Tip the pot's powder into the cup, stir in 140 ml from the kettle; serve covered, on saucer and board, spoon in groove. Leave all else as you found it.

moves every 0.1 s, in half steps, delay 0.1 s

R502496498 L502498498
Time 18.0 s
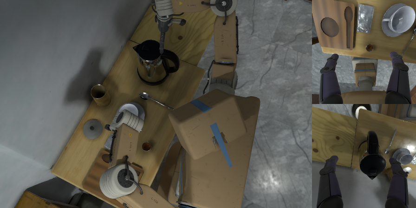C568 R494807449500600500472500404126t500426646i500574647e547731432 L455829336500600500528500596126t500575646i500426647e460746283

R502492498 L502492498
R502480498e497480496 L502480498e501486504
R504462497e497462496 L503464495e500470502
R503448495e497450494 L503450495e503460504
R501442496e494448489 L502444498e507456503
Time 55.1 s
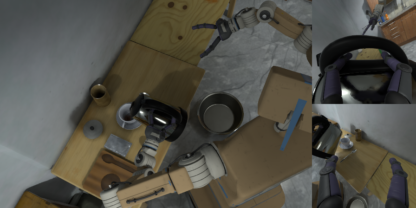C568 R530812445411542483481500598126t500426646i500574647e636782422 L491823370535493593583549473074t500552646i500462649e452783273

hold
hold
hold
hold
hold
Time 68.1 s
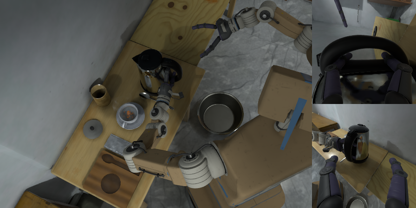C568 R530813445411542483481500598126t500426646i500574647e637782422 L499838427525499597516599497074t500552646i500462649e467807315

L492514567501494516500
L495524540
R503496495 L498524513t500528492
L500522498
L499512496
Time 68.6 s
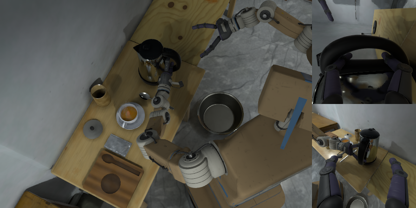C568 R531813445411542483481500598126t500426646i500574647e637782422 L498845442522499598510600499075t500553646i500462649e479812327

L500504498
hold
hold
hold
hold
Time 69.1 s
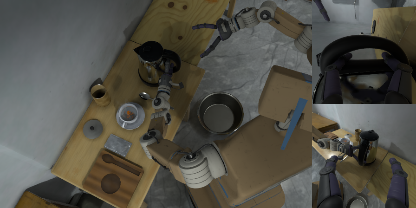C568 R531812445411542483481500598126t500426646i500574647e637782422 L498847441521499598508600499075t500553646i500462649e481813328

hold
hold
hold
hold
hold
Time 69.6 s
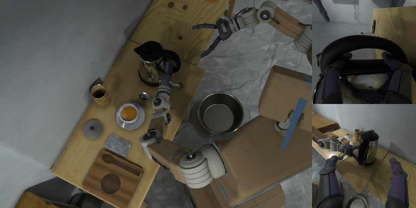C568 R531812445411542483481500598126t500426646i500574647e636782422 L498848441521499598508600499075t500553646i500462649e481813328

hold
hold
hold
Lt500487501i500494498
Lt500477500i500512496
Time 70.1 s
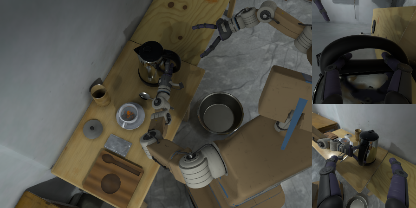C568 R531812445411542483481500598126t500426646i500574647e636782422 L498848441521499598508600499075t500553646i500462649e481813328

hold
Lt500489500
Lt500499500i499501499
Lt501500500i498496500
Lt500498500i497494501
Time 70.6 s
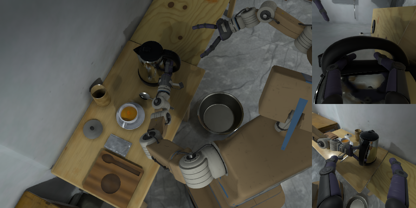C568 R531812445411542483481500598126t500426646i500574647e636782422 L498847441521500598507600499044t500533646i500473645e481813328

hold
hold
Lt500494499i500499500
Lt500493499i500502499
Lt500495499i500505498
